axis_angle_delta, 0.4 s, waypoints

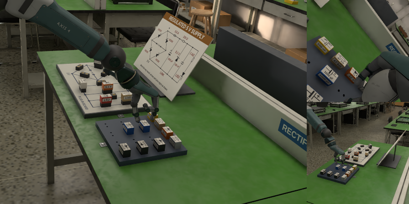R -28 -622 77, -12 -1 -99, 0 -100 1, 19, tips 15 23 125, 15 71 125, 6 43 74. Base. Camera -1016 -170 664, 81 -39 -44, -39 -92 10

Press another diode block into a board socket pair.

position: -7.2 -1.9 -0.1; rotation: 0.26 0.95 0.17 4.9; gripper: 1.9; thumb: 0.0 0.1 -0.1; index: 0.0 0.0 0.0; middle: 0.0 0.0 0.0
base: 0.0 0.0 0.0
